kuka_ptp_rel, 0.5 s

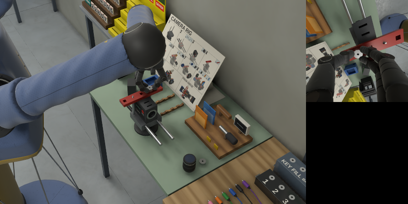R joints 123 16 -114 116 -64 22 12, 636 34 202, 0 0 -100, -100 8 0, 13, tips 0 -19 175, 15 17 177, -15 17 177. Torso joints 628. Base. Camera 406 -1204 1342, 14 70 -70, 98 -20 -1

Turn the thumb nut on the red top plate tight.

PTP_REL {A1 -1.72, A2 0.71, A3 2.26, A4 0.07, A5 -2.72, A6 -0.66, A7 49.21}
GRIP(0.5)
